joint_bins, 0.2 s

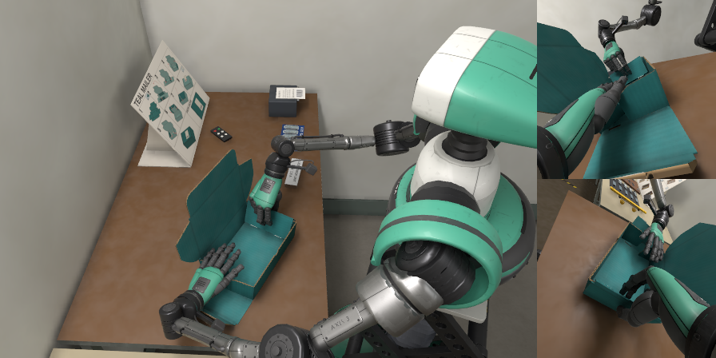R joints 31 30 -39 97 65 -75 -45, 435 -65 56, -1 -3 -100, 14 99 -3, 20, tips 15 27 124, 24 62 126, 7 63 125, -10 40 62, -21 39 56. L joints 46 36 -58 50 131 -76 -103, 469 162 7, -10 -49 -86, -4 87 -49, 28, tips 57 -104 74, 27 -141 101, 4 -153 102, -18 -145 98, -39 -124 84. Torso joints 317. Base. Camera 107 677 1028, 29 -65 -71, -92 -39 -2

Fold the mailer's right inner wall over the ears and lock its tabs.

128 127 128 128 128 128 128 13 128 128 128 128 128 128 128 128 128 128 128 128 128 128 128 128 128 128 128 128 128 128 78 128 128 128 128 128 128 128 128 128 128 128 128 128 128 128 128 128 128 128
